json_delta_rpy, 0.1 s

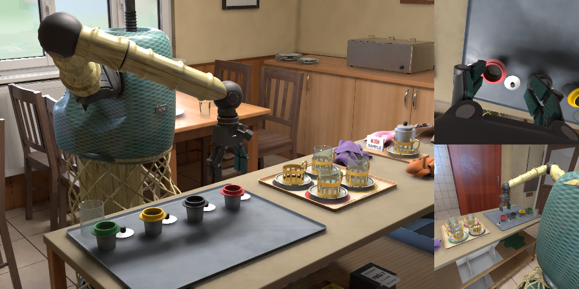R 666 -165 137, 0 0 -100, -17 -99 0, 86. Base. Camera 1636 -1311 669, -63 72 -29, 75 66 -1

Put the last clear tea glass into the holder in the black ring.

{"arm": {"position": {"x": -12.8, "y": -25.2, "z": -0.5}}}
